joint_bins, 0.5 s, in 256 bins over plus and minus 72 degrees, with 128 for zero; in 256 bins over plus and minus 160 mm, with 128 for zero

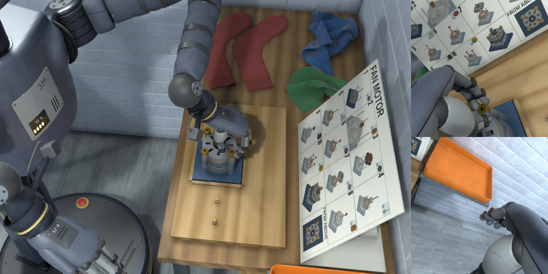R joints 99 76 -65 136 -96 93 -121, 405 -271 277, 0 0 -100, 100 0 0, 96, tips 15 -12 123, 21 106 124, 4 106 125, -13 107 122, -28 104 102. L joints 108 39 -114 122 59 -84 112, 507 160 118, 1 0 -100, -91 -42 0, 10, tips 16 -33 124, 24 -58 125, 6 -58 125, -10 -42 56, -22 -42 51. Torso joints 631. Camera 721 -523 1049, -24 58 -78, 92 38 0

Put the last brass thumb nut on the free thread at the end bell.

128 128 128 128 128 128 128 255 128 128 128 128 128 128 128 128 128 128 128 128 128 128 128 128 128 128 128 128 128 128 43 128 140 131 129 121 130 127 121 130 128 128 128 128 128 128 128
